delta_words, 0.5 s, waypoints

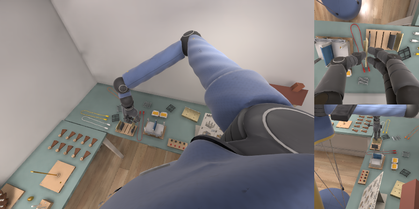R -187 776 433, -2 100 1, -96 -2 28, 0, tips 0 -11 176, 15 10 178, -15 10 178. Base. Camera 936, 0 79 61, 100 0 0

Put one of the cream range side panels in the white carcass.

R right 101 up 20 away 13 cw 1 tipleft 1t500511496i500491496m500493497 B500500500
